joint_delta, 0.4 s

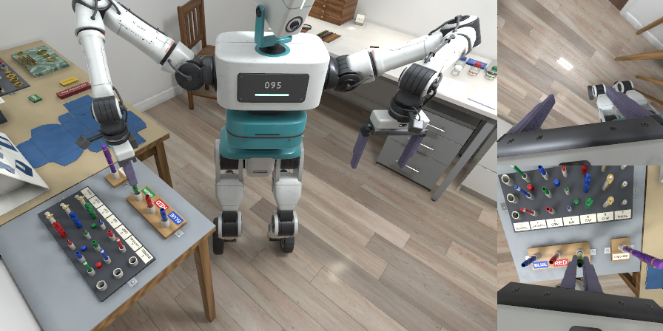R joints 11 130 -35 131 -69 51 -103, 264 -433 114, 0 0 -100, -87 -50 0, 14. L joints -17 120 35 126 121 -85 48, 327 295 242, 0 0 -100, 0 -100 0, 128. Torso joints 341. Base. Camera 919 -120 831, -70 6 -71, 4 100 4

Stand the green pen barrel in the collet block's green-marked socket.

R473482497499467478521486 B500500500
